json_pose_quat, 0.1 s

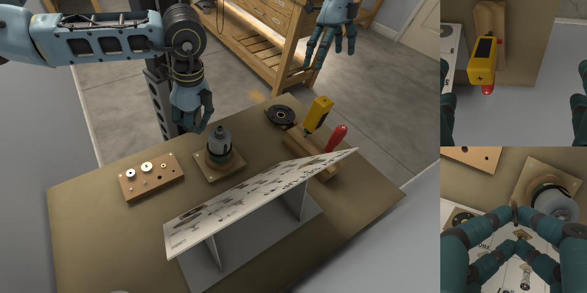R 326 -207 1047, 0 0 -100, -17 99 0, 0, tips 19 -7 131, 19 9 131, -19 7 130, -19 -4 130. L 426 184 1122, 30 -4 -95, 15 99 0, 112, tips 19 66 131, 19 -66 131, -19 -66 131, -19 66 131. Base. Camera 631 -408 1442, -43 42 -80, 67 74 2
{"right": {"position": [0.326, -0.207, 1.047], "rotation": [0.001, -0.086, 0.996, -0.001], "gripper": 0.000, "thumb": [0.019, -0.007, 0.131], "index": [0.019, 0.009, 0.131], "middle": [-0.019, 0.007, 0.130], "ring": [-0.019, -0.004, 0.130]}, "left": {"position": [0.426, 0.184, 1.122], "rotation": [0.154, 0.073, 0.985, -0.011], "gripper": 0.112, "thumb": [0.019, 0.066, 0.131], "index": [0.019, -0.066, 0.131], "middle": [-0.019, -0.066, 0.131], "ring": [-0.019, 0.066, 0.131]}, "base": [0.000, 0.000, 0.000]}

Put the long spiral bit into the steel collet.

{"right": {"position": [0.349, -0.150, 1.064], "rotation": [0.000, -0.150, 0.989, -0.001], "thumb": [0.019, 0.003, 0.127], "index": [0.019, -0.007, 0.123], "middle": [-0.019, -0.006, 0.124], "ring": [-0.019, 0.009, 0.123]}, "left": {"rotation": [0.154, 0.073, 0.985, -0.012]}}
